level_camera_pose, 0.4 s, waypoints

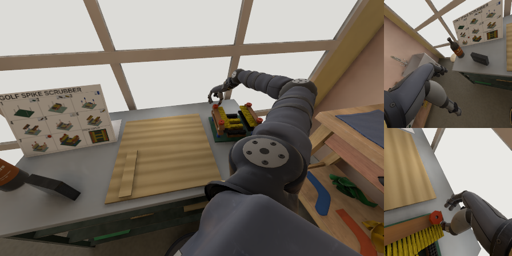R 148 472 709, 0 100 0, -77 0 64, 38, tips 13 22 124, 24 75 125, 6 75 125, -10 41 66, -22 39 59. L -463 141 -107, 0 100 0, 79 0 -61, 96, tips 15 12 123, 21 -106 124, 4 -106 125, -13 -107 122, -28 -104 102. Base. Head -52 44. Camera 603, 0 70 71, 100 0 0
R537618427500600500423500564038t500500500i500500500m500500500r500500500l500500500 L384535223500600500579500439096t500500500i500500500m500500500r500500500l500500500 B500500500 E500500

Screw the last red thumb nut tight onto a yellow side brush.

R537618418500600500411500546041t501496500i500499500m500499500 L384535222500600500579500439096
